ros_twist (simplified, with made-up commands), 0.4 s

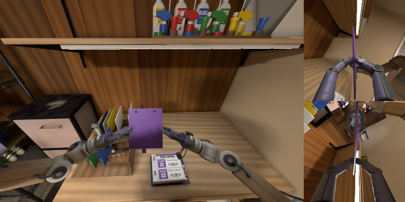R 412 -56 1166, 24 88 40, -87 1 50, 0, tips 0 -7 145, 0 7 146. L 414 83 1168, 22 -92 33, -86 -2 51, 0, tips 0 6 145, 0 -8 146. Base. Head -2 32. Camera 106 -3 1503, 85 -3 -53, -3 -100 0

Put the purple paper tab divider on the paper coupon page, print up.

right_twist: {linear: {x: 0.000, y: 0.000, z: 0.000}, angular: {x: 0.00, y: 0.00, z: 0.00}}
right_gripper: {position: 0.000}
right_thumb: {thumb_x: 0.000, thumb_y: 0.000, thumb_z: 0.000}
right_index: {index_x: 0.000, index_y: 0.000, index_z: 0.000}
left_twist: {linear: {x: 0.000, y: 0.000, z: 0.000}, angular: {x: 0.00, y: 0.00, z: 0.00}}
left_gripper: {position: 0.008}
left_thumb: {thumb_x: 0.000, thumb_y: 0.031, thumb_z: 0.009}
left_index: {index_x: 0.000, index_y: -0.040, index_z: 0.015}
cmd_vel: {linear: {x: 0.000, y: 0.000}, angular: {z: 0.000}}
head: {pan: 0.00, tilt: 0.00}
